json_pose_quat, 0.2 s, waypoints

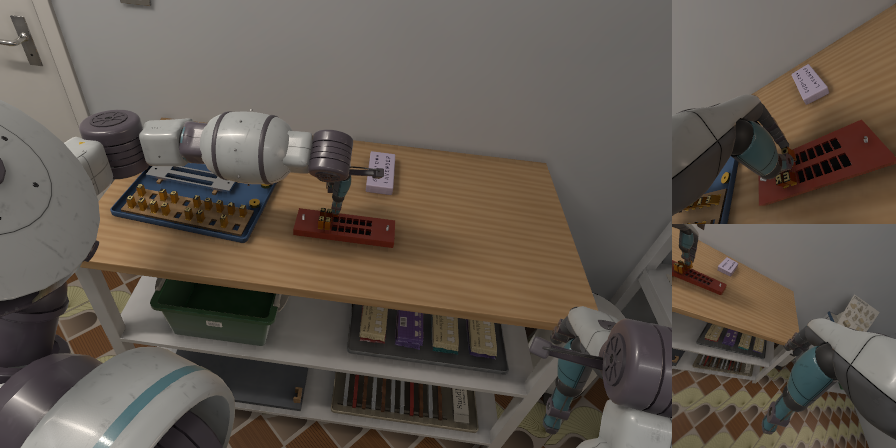R 469 -596 237, 0 0 -100, 100 0 0, 119, tips 21 -13 152, 30 130 154, 6 130 155. L 819 -86 75, 0 -1 -100, -91 -42 0, 2, tips 22 -42 153, 25 -72 155, 9 -56 79. Base. Camera 20 -418 831, 67 27 -69, 43 -90 6
{"right": {"position": [0.469, -0.596, 0.237], "rotation": [0.000, -0.707, -0.707, 0.000], "gripper": 0.119, "thumb": [0.021, -0.013, 0.152], "index": [0.030, 0.130, 0.154], "middle": [0.006, 0.130, 0.155]}, "left": {"position": [0.819, -0.086, 0.075], "rotation": [0.003, 0.843, -0.538, 0.002], "gripper": 0.002, "thumb": [0.022, -0.042, 0.153], "index": [0.025, -0.072, 0.155], "middle": [0.009, -0.056, 0.079]}, "base": [0.000, 0.000, 0.000]}

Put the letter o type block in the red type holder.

{"left": {"position": [0.819, -0.086, 0.065], "gripper": 0.000, "thumb": [0.025, -0.058, 0.148], "index": [0.027, -0.056, 0.149]}}
